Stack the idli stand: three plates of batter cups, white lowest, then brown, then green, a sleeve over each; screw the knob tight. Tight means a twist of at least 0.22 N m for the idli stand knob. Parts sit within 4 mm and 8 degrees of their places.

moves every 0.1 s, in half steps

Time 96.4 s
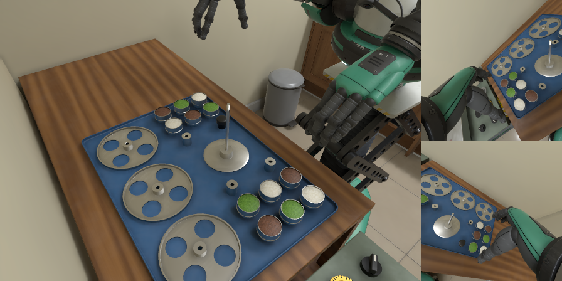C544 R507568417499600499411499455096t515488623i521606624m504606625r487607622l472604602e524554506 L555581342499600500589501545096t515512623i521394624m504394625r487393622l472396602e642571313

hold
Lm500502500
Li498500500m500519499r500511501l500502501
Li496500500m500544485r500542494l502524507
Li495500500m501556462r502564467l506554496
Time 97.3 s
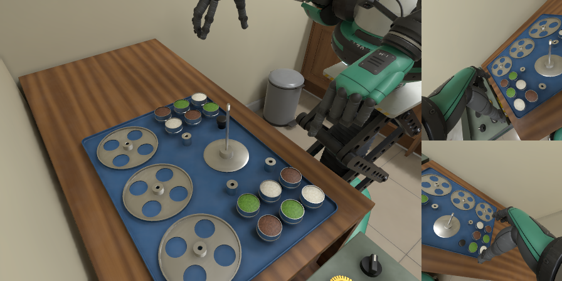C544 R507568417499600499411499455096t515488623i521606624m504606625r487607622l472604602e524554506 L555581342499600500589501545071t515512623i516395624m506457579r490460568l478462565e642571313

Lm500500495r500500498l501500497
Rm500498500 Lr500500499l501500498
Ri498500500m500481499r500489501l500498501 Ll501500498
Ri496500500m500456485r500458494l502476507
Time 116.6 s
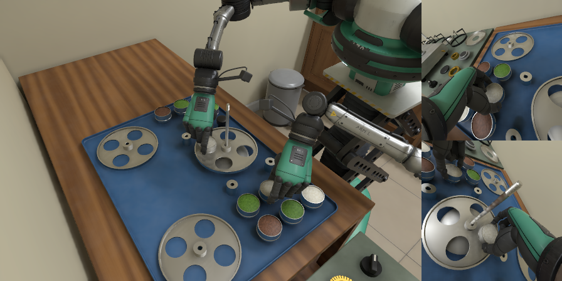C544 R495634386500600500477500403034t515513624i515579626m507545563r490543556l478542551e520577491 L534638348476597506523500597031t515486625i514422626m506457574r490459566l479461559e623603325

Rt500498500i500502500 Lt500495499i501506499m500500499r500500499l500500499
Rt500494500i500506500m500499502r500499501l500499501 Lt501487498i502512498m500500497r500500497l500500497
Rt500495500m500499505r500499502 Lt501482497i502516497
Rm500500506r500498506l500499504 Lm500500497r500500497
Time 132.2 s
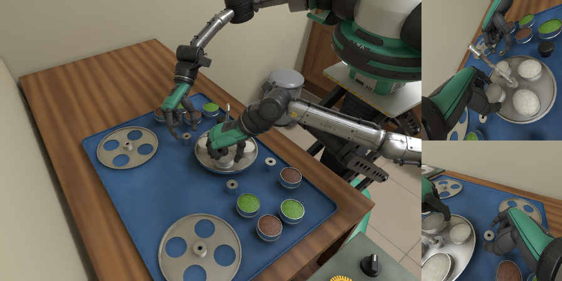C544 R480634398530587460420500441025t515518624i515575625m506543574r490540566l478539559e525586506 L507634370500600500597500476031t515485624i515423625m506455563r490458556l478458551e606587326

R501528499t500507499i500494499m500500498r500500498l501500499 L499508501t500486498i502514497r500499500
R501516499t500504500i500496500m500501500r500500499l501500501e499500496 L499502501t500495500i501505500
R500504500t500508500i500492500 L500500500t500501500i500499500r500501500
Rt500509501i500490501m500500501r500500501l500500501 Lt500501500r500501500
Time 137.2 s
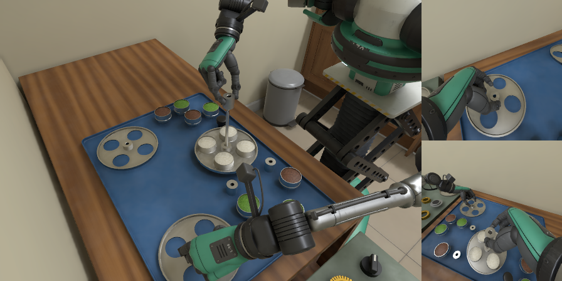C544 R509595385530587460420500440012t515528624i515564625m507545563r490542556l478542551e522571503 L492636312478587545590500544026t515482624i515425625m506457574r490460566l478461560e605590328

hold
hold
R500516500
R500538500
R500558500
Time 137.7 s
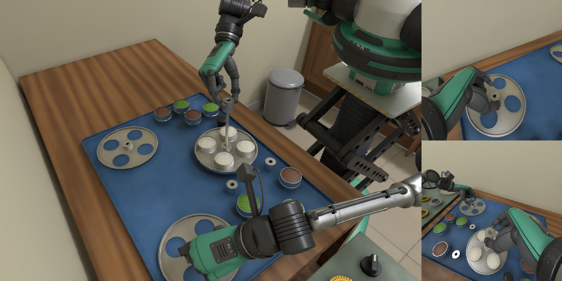C544 R509599385530587460420500440012t515528624i515564625m507545563r490542556l478542551e522573503 L493636312478587545590500544026t515482624i515425625m506457574r490460566l478461560e605590328

R500570500
R501580501e506526506
R501580501e506524506
R501572501e506526503
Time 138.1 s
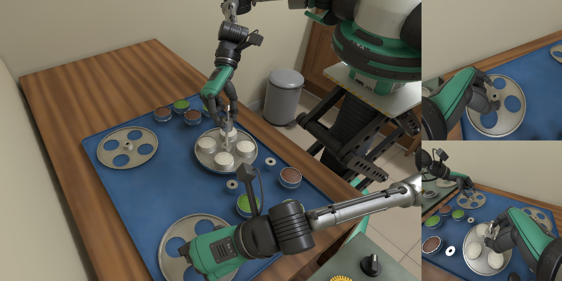C544 R509616384530587460420500440012t515528624i515564625m507545563r490542556l478542551e523578504 L492635312478587545590500544026t515482624i515425625m506457574r490460566l478461560e605590328

R501566501e504526501 L500502500
R500550500 L500512500
R500532500 L500524500t500496500i500503500
R501516501 L500528500t500495500i500505500
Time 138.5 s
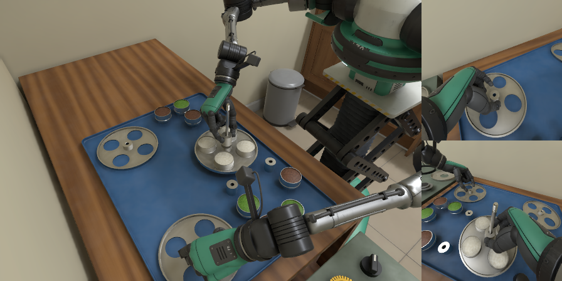C544 R509626384530587460420500440011t515528624i515565625m507545563r490542556l478542551e524583504 L492638312478587545590500544026t515482624i515425625m506457574r490460566l478461560e604591328

R501508501t500512497i502488497r500501500 L500526500t500492500i500508500
Rt500504499i501496499r500501500 L503516500t500489500i500511500
Rt500499500i500501500r500499500 Lt500489500i500512500
R500498500t500498500r500499500 Lt500494500i500507500
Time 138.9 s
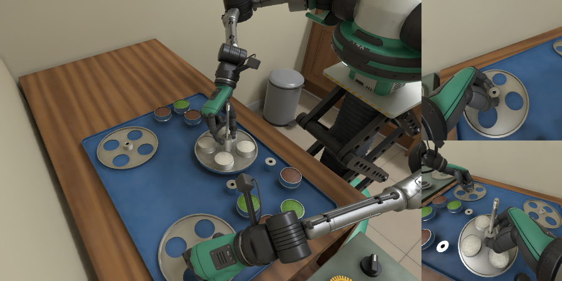C544 R509628385530587460420500441013t515527624i515566625m507545563r490543556l478542551e524583504 L493642312478587545590500544012t515472625i515434626m506457574r490460566l478461560e604592329

Rt500498500i500501500 Lt501496498i501506498m500500499r500500499l501500499
Rt500498500i500502500 Lt501489496i502512495m500500497r500500497l501500497
Rt500496500i500505500m500500502r500500501l500499501 Lt502484494i503516493
Rt500495500i500505500m500499506r500498503l500498504 Li502514495m500500497r500500497l501500497
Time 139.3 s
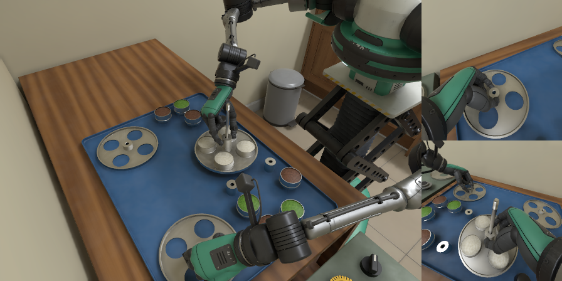C544 R509628384530587460420500441017t515525624i515569625m507545563r490542556l478541552e524583504 L493642312478587545590500544011t515472624i516436625m506456572r490460564l479461558e604592329

Ri500504500r500499506l500499504 Lt501482495i502516495m500500497r500500497l501500497
Rm500500506r500499504 Lm500500497
R500498503i500501500m499500506r500500503l501498503 L500496503m500500497r500500497l500500498
R495486511r500500502l501498503 L502482510i503517495m500500497r500500497l500500498
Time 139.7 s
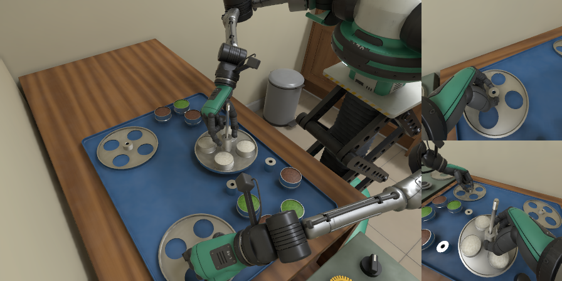C544 R509628385530587460420500441022t515521624i515573625m507544571r490540561l478540556e524583504 L492642312478587545590500544010t515471624i515435625m507456569r490460561l479461555e604592329

R488470524r500500502l501499503 L505466518
R478460546506502506500m500500502r500500502 L508440532m500500497r500499497l500499498
R470458566514504511500r500500502 L512422545e533470471
R462466580521508515500r500500502l500500501 L514412552t502483495m500500497
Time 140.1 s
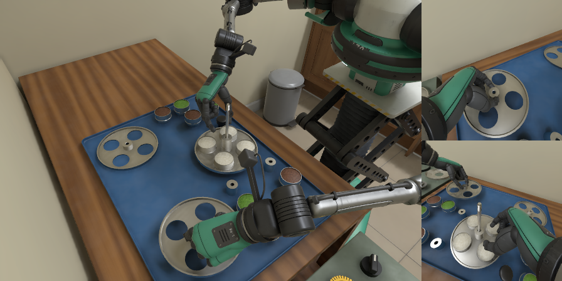C544 R504621394525590464419500442023t515521624i515573625m506543574r490540564l479539559e525579511 L494631319478587544590500545010t515471624i516435625m507456565r490459557l479460552e610589325

R456480588527510518500t500496500i500504500r500500502 L514408552
R455490590531512519500t500490500i500509500e512470537 L512408554m500499498r499499499l500499499
R454492589534512519500t500487500i500512500 L514408555
R456496586533510518500 L512408556
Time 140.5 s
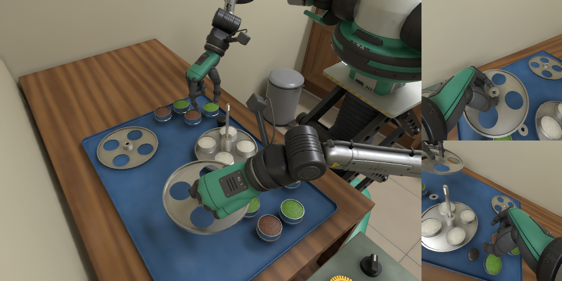C544 R494618414510598483414500449035t515513624i515581625m506544574r490540566l478539559e528573519 L497611330477587545589500545010t515471624i516435625m507456563r490458557l478459551e614582321

R460498579527510515500i500505500 L514410555
R467498563520508511500 L515414562r500498499l500499499
R475498546514504508500 L517422569e494468497
R486500529t500500501 L518442582499500499500e493472499
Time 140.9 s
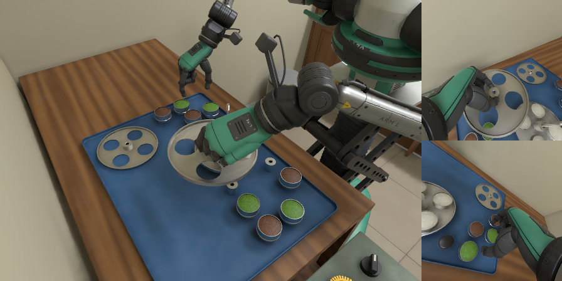C544 R487618427502600497411500454042t515507624i515586625m506544574r490540566l478539559e530571524 L499595342477586545589500545011t515471624i516435625m507455563r490457556l478458551e614576320

R493500516504502501500 L522466593e493484502
R496500507 L524486601e492496503
R497498503501500501500 L523496603e487500504
L523508597e485504507
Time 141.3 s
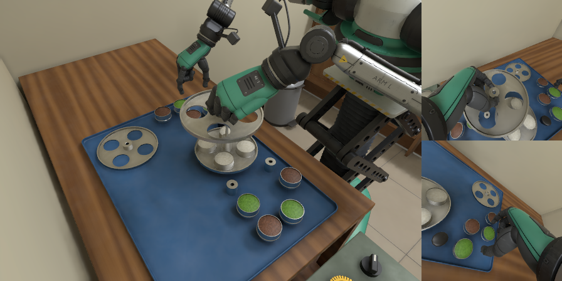C544 R485618431500600500411500455042t515507625i515586625m506544574r490540566l478539559e531571525 L505589365477587544589500545011t515471624i516435625m507455563r490457556l478458550e612574320

L520514589e482506510
R500498500 L517516569e483506509
L514518546
R500498500 L506514528
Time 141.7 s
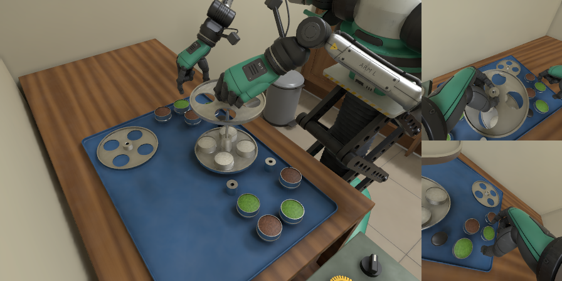C544 R485618431500600500411500455042t515507625i515586625m506544574r490540566l478539559e531571525 L509592380478587544589500545011t515471624i516435625m507455563r490457556l478458550e608576322

L502508516
L503504508
hold
L501500501
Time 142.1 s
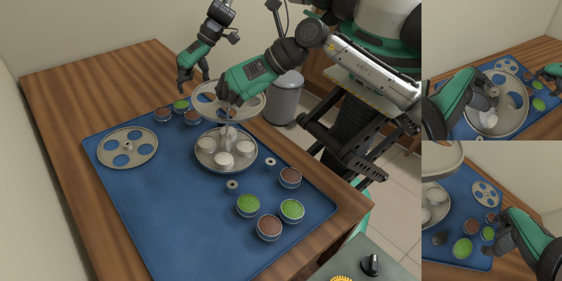C544 R485618431500600500411500455042t515507625i515586625m506544574r490540566l478539559e531571525 L509594383478587545590500544011t515471624i516435625m507455563r490457556l478458550e608576322

hold
hold
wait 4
L500500500
L500504500500502500500
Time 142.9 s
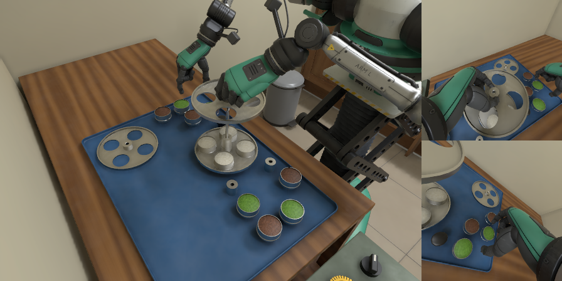C544 R485618431500600500411500455042t515507625i515586625m506544574r490540566l478539559e531571525 L509594383478587545590500544011t515471624i516435625m507455563r490457556l478458550e608576322

L500508500501504501500
L500508500503504500500
L501508499501504499500
L500506500
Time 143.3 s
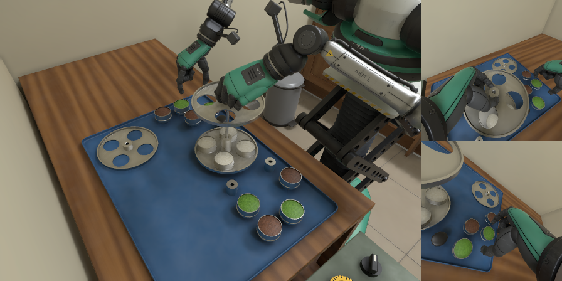C544 R485618431500600500411500455042t515507625i515586625m506544574r490540566l478539559e531571525 L509596383480586546591499542011t515471624i516435625m507455563r490457556l478458550e608577322

L500506500t503483495i502517495
L501508501
L503508500
L500508500
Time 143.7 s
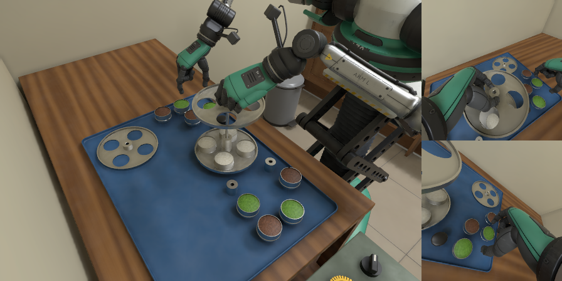C544 R485618431500600500411500455042t515507625i515586625m506544574r490540566l478539559e531571525 L509598383480586546591499542011t516471624i516435625m507455563r490457556l478458550e609578322

L500506500
hold
hold
hold
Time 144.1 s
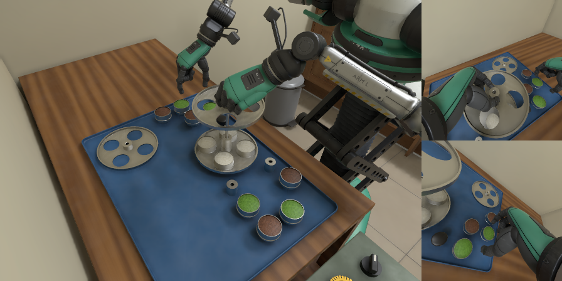C544 R485618431500600500411500455042t515507625i515586625m506544574r490540566l478539559e531571525 L509599383480586546591499541011t516471624i516435625m507455563r490457556l478458550e609579322

L500518500
L500538500
L501560501
L500574500e513526501
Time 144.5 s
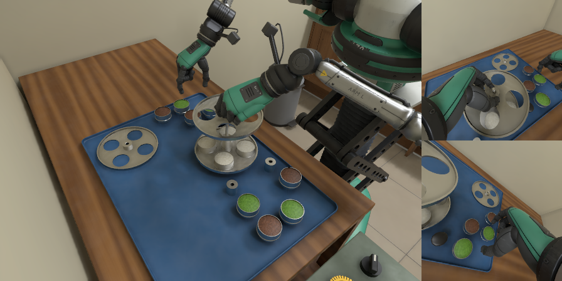C544 R485618431500600500411500455042t515507625i515586625m506544574r490540566l478539559e531571525 L509608383480586546591499541011t516471624i515435625m507455563r490457556l478458550e610582322

L500576500e513526501
L500568500t500483495e511526503
L501554501e509522503
L500534500
